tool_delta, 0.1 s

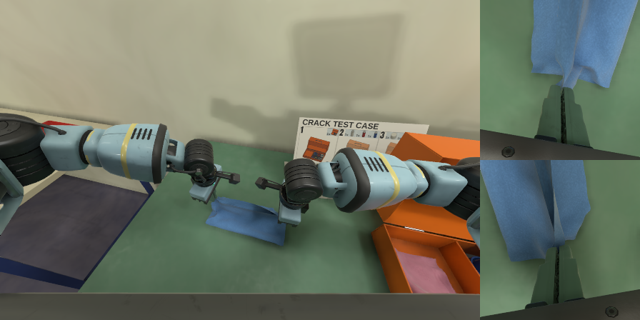R 133 471 241, 1 99 14, 23 -14 96, 2. L -95 472 306, 2 99 12, -35 12 -93, 2. Base. Head 0 44. Camera 550, 0 70 72, 100 0 0

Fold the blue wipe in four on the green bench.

R499510515497500500499 L498490514503500498498 E500500
